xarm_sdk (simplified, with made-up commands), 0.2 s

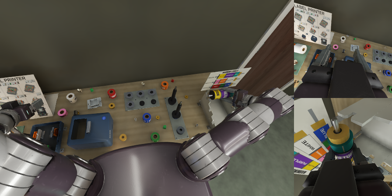R 420 -566 165, 75 42 -50, -56 0 -83, 54. L 385 430 377, 79 8 -61, 9 -100 -1, 72. Base. Camera 10 -13 902, 53 -9 -85, -16 -99 0
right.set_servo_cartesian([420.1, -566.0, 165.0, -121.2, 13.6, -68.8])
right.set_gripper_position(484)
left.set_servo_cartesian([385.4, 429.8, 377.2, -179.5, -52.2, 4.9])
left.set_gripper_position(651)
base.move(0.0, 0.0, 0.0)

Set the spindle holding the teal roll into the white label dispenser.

right.set_servo_cartesian([424.3, -565.5, 162.6, -121.1, 13.6, -68.8])
right.set_gripper_position(403)
left.set_servo_cartesian([385.3, 429.8, 377.1, -179.6, -52.3, 5.1])
